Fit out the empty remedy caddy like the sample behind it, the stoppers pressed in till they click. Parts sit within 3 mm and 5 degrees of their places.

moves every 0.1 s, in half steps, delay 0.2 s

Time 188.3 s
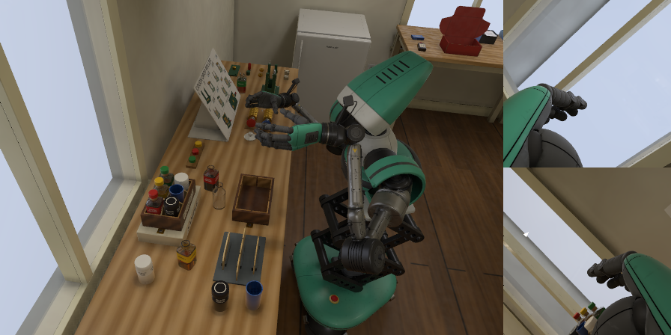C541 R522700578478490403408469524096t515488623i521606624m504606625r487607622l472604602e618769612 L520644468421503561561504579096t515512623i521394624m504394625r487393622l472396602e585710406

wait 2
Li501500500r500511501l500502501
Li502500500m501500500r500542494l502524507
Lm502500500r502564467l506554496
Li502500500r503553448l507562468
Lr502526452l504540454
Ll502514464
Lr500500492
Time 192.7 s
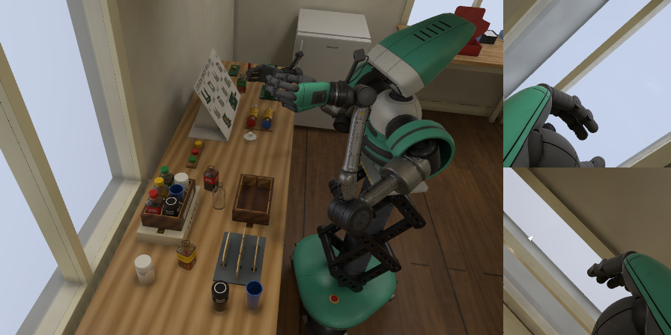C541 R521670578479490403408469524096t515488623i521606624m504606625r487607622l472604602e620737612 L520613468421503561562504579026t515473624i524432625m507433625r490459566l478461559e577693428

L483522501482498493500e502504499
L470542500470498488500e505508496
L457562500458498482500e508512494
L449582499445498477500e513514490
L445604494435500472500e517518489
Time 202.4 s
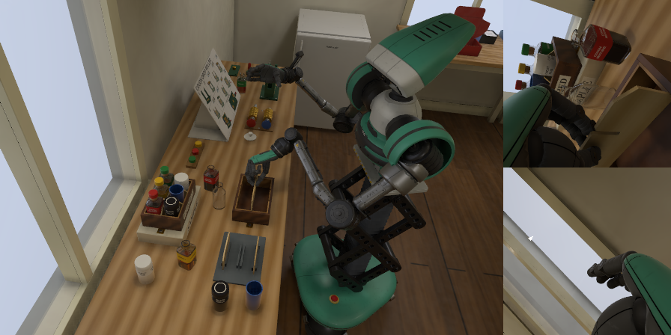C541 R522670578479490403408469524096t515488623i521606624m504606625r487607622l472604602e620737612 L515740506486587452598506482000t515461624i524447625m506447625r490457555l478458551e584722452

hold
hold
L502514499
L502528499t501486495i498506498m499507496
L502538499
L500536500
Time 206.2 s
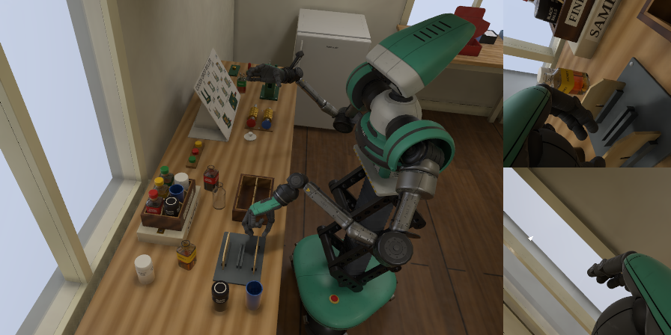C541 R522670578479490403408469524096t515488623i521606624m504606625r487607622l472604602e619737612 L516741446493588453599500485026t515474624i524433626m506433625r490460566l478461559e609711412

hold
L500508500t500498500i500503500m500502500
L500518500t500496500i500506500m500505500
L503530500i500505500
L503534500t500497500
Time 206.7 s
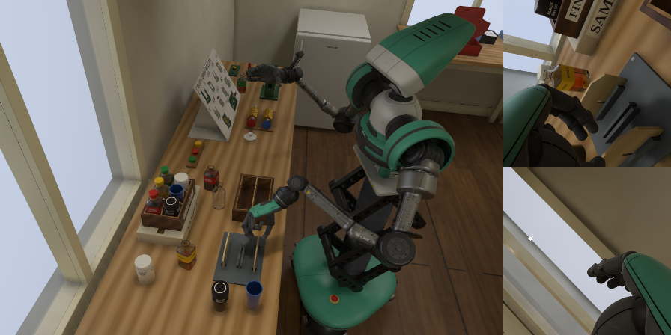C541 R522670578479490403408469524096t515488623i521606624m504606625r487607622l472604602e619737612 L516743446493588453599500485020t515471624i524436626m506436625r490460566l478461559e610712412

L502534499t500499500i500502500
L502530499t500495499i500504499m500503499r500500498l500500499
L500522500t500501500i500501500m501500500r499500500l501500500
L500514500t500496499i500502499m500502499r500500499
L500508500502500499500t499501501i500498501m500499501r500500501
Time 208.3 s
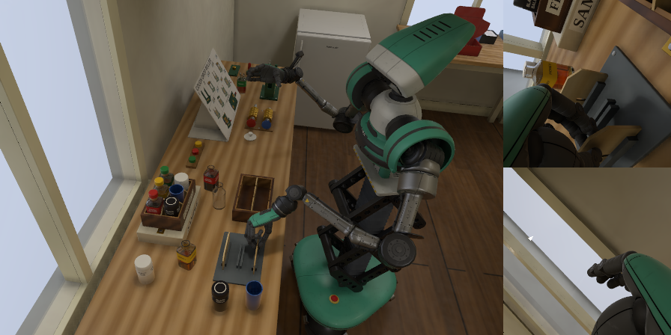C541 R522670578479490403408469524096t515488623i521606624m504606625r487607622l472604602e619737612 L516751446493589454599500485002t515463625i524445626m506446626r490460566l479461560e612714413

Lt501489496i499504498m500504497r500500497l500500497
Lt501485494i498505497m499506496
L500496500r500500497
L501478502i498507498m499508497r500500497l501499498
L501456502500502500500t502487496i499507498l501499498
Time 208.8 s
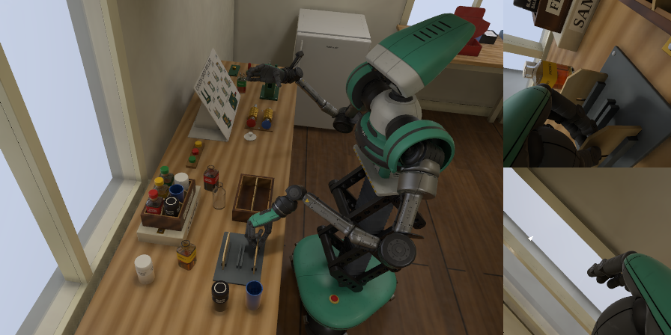C541 R522670578479490403408469524096t515488623i521606624m504606625r487607622l472604602e619737612 L516751446493589454599500485000t515461624i523446625m506447625r490460564l479461557e612714413

L502430509500508500500r500500497l501499498
L502414519500516500500r500500497l500500498
L504416532500528500500
L506430541499536498500r500500497l500500498e487472487
L507446545500540497500
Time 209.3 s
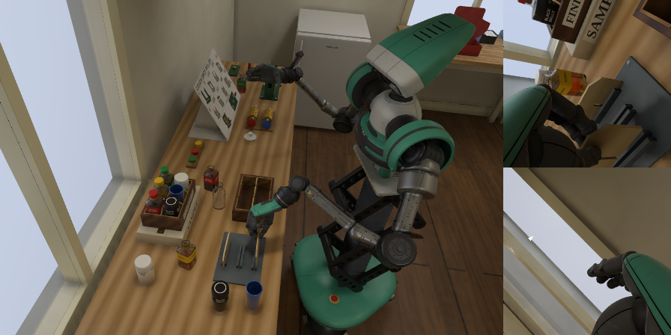C541 R522670578479490403408469524096t515488623i521606624m504606625r487607622l472604602e619737612 L517736448489589455597500477000t515461624i524447626m506447626r491460560l479460554e609710411

L505458546502540499500t501487495r499499498l500499498
L504468545502540499500
L506474544500540500500
L506478544500540500500r500499499l500499499
L507480545500542500500
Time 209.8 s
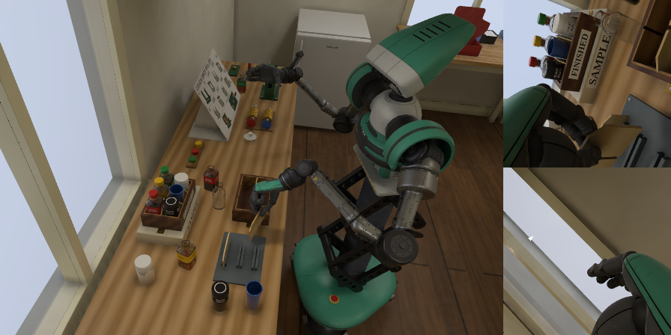C541 R522670578479490403408469524096t515488623i521606624m504606625r487607622l472604602e619737612 L517725460475589461583499445000t515461624i524447626m506447626r490459557l478459552e607705409

L505484546502542499500
L504486545502540499500r500498499
L504490545502540499500
L506492544500540500500
L506492544501540502500
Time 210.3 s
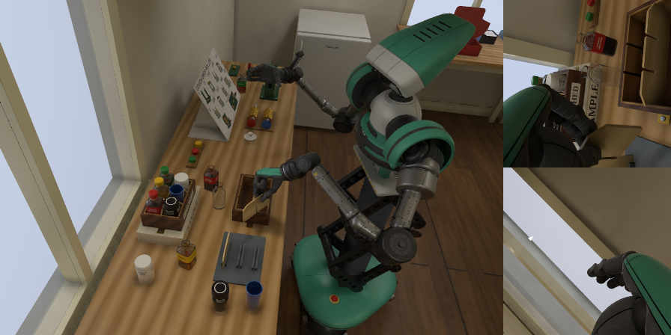C541 R522670578479490403408469524096t515488623i521606624m504606625r487607622l472604602e619737612 L518720473462589474556499417000t515461624i524447626m506447626r490457556l478458551e605704410

L506492544500540500500
L503496543502540499500
L503498543502540499500
L504504545500540500500
L504512545500542500500
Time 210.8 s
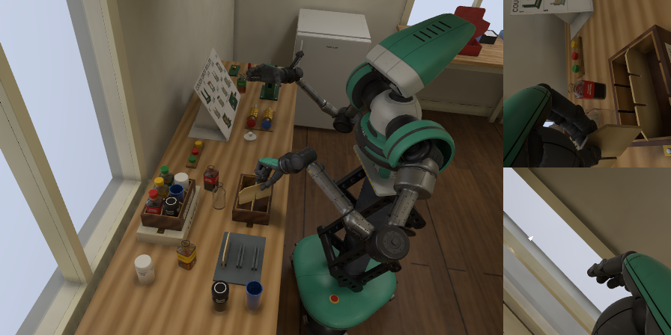C541 R522670578479490403408469524096t515488623i521606624m504606625r487607622l472604602e619737612 L519719484456589487527499404000t515461624i524447626m506447626r490457556l478458551e600705413

L503524543500540500500
L503536540502538499500
L503546530502528499500
L502550519500518500500
L502544509500510500500
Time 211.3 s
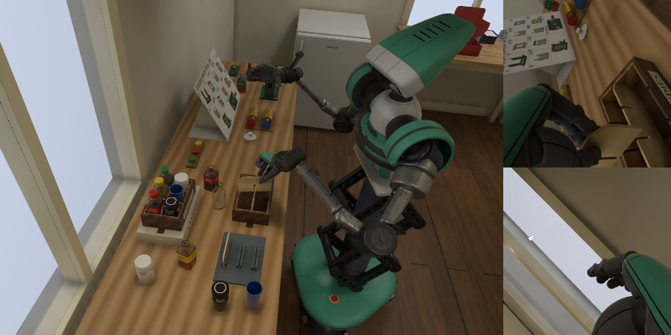C541 R522670578479490403408469524096t515488623i521606624m504606625r487607622l472604602e619737612 L520726496454589504490500400000t515461624i524447626m506447626r490457556l478458551e596709418

L502532503
hold
L500504500
hold
L500500500
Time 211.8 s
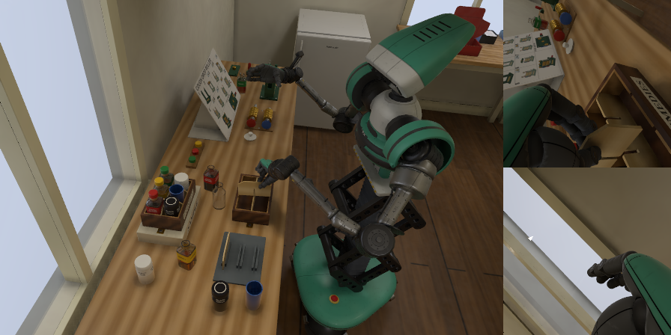C541 R522670578479490403408469524096t515488623i521606624m504606625r487607622l472604602e619737612 L520733497454589506486500401000t515461624i524447626m506447626r490457556l478458551e597711419

L502502499
L502508499504504502500
L503516498509510505500
L503520498513512507500
L502518496513510507500
L500512497508506504500
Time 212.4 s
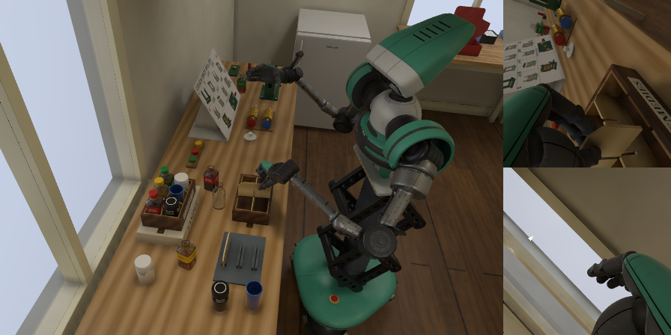C541 R522670578479490403408469524096t515488623i521606624m504606625r487607622l472604602e619737612 L521736497452586515480506402000t515461624i524447626m506447626r490457556l478458551e600713418

hold
hold
hold
L500502500500500503500
L500506500
L502508499
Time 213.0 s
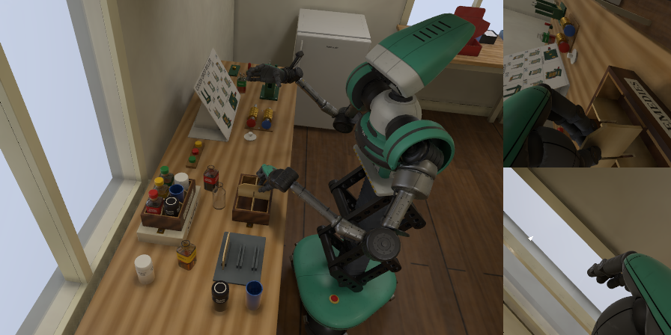C541 R522670578479490403408469524096t515488623i521606624m504606625r487607622l472604602e619737612 L520737497451585518478507403000t515461624i524447626m506447626r490457556l478458551e602714418

L500506500
L500506500
L501506502
L503506500
L504502499
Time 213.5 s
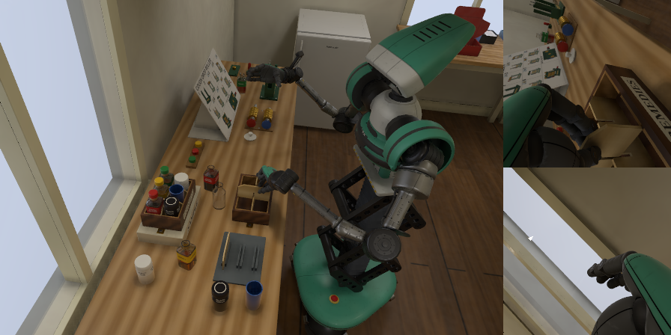C541 R522670578479490403408469524096t515488623i521606624m504606625r487607622l472604602e619737612 L520739497450585518478507403000t515461624i524447626m506447626r490457556l478458551e602714418

L504500499500500497500
L500500500
L496502501499500496500
L494504502498500494500
hold
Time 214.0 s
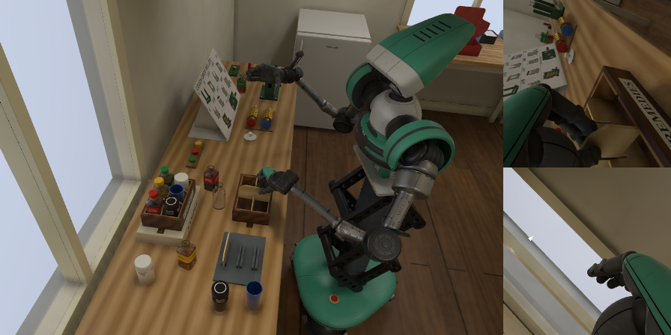C541 R522670578479490403408469524096t515488623i521606624m504606625r487607622l472604602e619737612 L521740497452586518478508403000t515461624i524447626m506447626r490457556l478458551e602714418

L498500501500500497500
hold
hold
L500514500
L500530500
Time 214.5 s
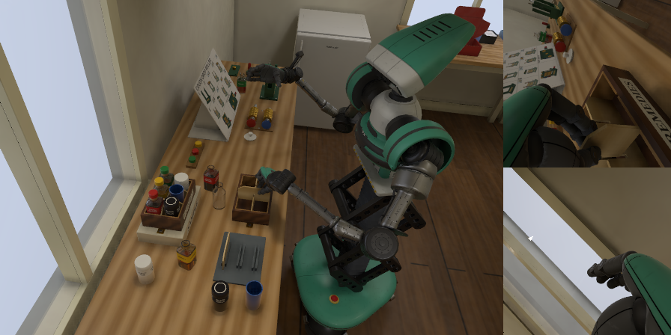C541 R522670578479490403408469524096t515488623i521606624m504606625r487607622l472604602e619737612 L520740497454587517478508403000t515461624i524447626m506447626r490457556l478458551e601714419

L502538499502500499500
L502536499
L500532500501500502500
L500528500
L500518500
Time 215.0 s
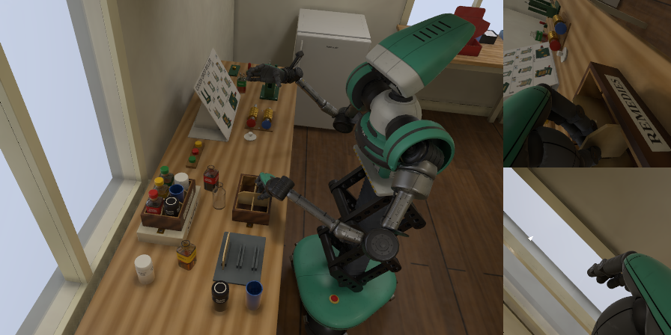C541 R522670578479490403408469524096t515488623i521606624m504606625r487607622l472604602e619737612 L520749497454587518478509403000t515461624i524447626m506447626r490457556l478458551e603717420

L500512500
hold
hold
hold
L500500500t500494498i499503499m500504498
L501498502t501500500i500501500m500501500
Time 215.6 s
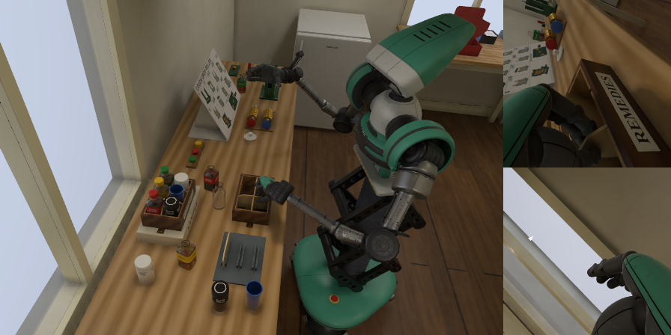C541 R522670578479490403408469524096t515488623i521606624m504606625r487607622l472604602e619737612 L520751497454587518478509403000t515462624i524447626m506447626r490457556l478458551e604718420

Lt500501500i500499500m500499500
L500496500t500501500i500498500m500498500
L500478500t500501500i500497500m500497500
L499456498t500502500i500497500m500497500
L495434491500490500500t500509500i500491500m500490500r500502504l501502502
L488424481499480498500t500511500i500489500m500488500l500501503
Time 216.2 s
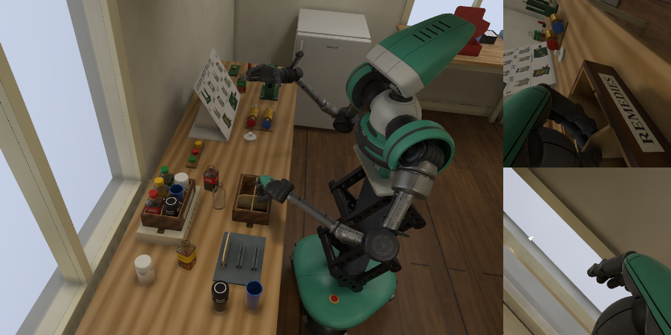C541 R522670578479490403408469524096t515488623i521606624m504606625r487607622l472604602e619737612 L520747497454587518478509403005t515464624i524444626m506444626r490457556l478458551e603717420

L482436471499470498500t500508500r500502507l501502506
L479456466499464498500l500501503
L476476463499460498500r500501504
L475484464499460498500m500500499r500500502l500500502
L475490461499460498500r500500502
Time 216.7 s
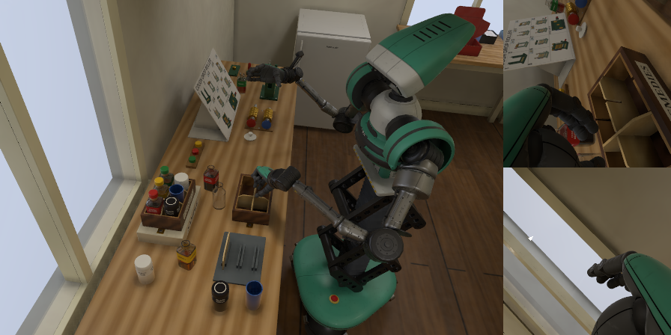C541 R522670578479490403408469524096t515488623i521606624m504606625r487607622l472604602e619737612 L515733489452588503508508401026t515474624i524433626m506432626r490460563l478460556e603712416

L476494463499460498500r500500502
L475500464497460500500r500500502l500500502
L475502464497460500500
L476502463499460498500
L476502463499460498500l501501501
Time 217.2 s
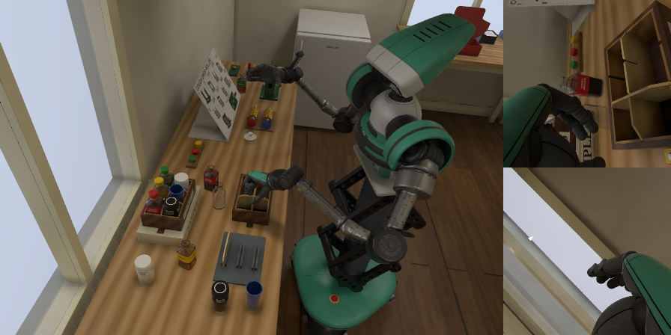C541 R522670578479490403408469524096t515488623i521606624m504606625r487607622l472604602e619737612 L509733479455588487539506408026t515474624i524433626m506433625r490460566l478460559e604711414

L474502462499460498500
L474502462497460500500
L474502462496460498500
L475502464496460498500
L475502464499460498500
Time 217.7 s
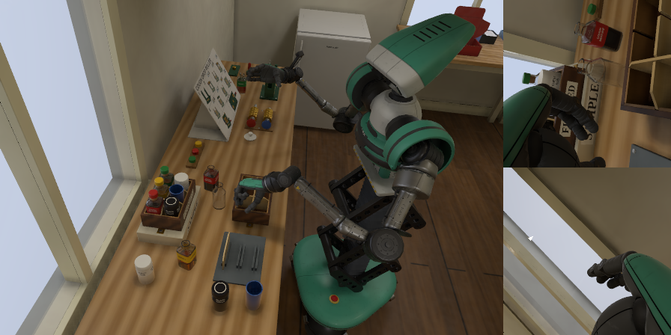C541 R522670578479490403408469524096t515488623i521606624m504606625r487607622l472604602e619737612 L503733469464589471568504427026t515474624i524433626m506433625r490460566l479461560e602712417

L475502461499460498500
L475502461497460500500
L474502462497460500500
L474504462497460500500
L474508462498460497500
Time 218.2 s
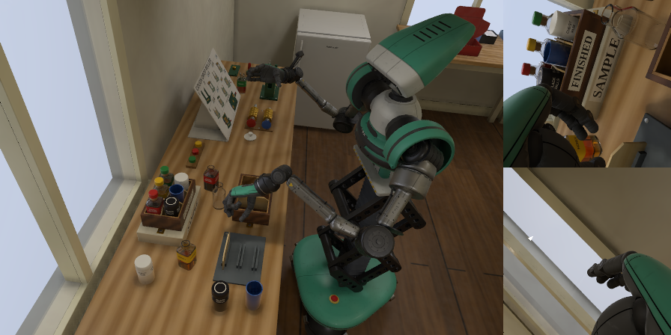C541 R522670578479490403408469524096t515488623i521606624m504606625r487607622l472604602e619737612 L497734458478589460590502456026t515474624i524433626m506433625r490460566l479461560e597714422

L476512465498464497500
L480518470499470498500
L487526480498480501500
L493530488498488501500
L498520494
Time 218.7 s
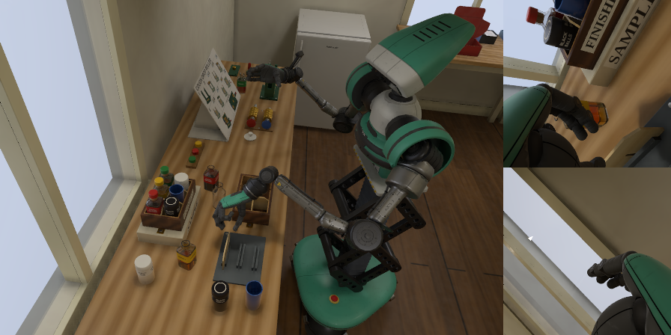C541 R521670578479490403408469524096t515488623i521606624m504606625r487607622l472604602e619737612 L492738450492589454599500483026t515474624i524433626m506433625r490460566l479461560e591715427

hold
L500500500500500500500
hold
Lt500497500i500504500m500502500
L500506500t500495500i500506500m500504500
L500516500500502500500t500495500m500504500
L500528500t500499500i500502499m500500501
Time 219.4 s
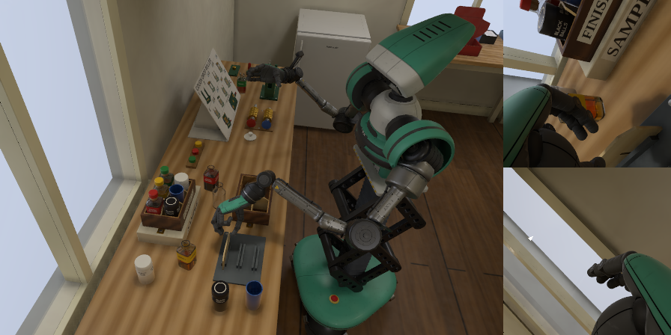C541 R522670578479490403408469524096t515488623i521606624m504606625r487607622l472604602e619737612 L492741449493588454599500485022t515472624i524436626m506434625r490460566l479461560e592715428

L502534499t500495499i500503499m500502500r500500499l500500499
L502534499t500499500i500500499r499500500e506504498
L502528499t500497499i500502500
L499520498t501494498i499503499m500504498r500500498l500499498
L500516500t500501500i500499500m500501500r501500500l500500501
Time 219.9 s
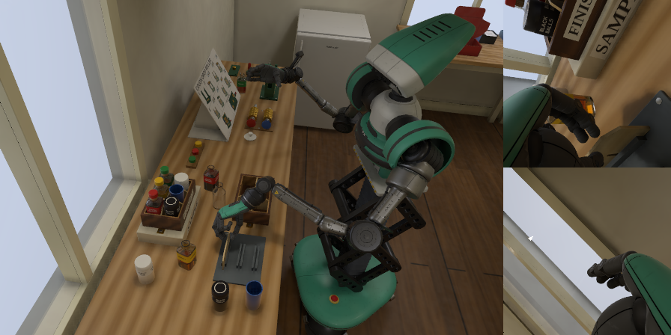C541 R522670578479490403408469524096t515488623i521606624m504606625r487607622l472604602e619737612 L492748449493588454599500485014t515467624i524439625m506437625r490460566l479461559e593717428

L500508500i500498501r500500501l500500501
hold
hold
hold
Lt500499500i500504499m500502500
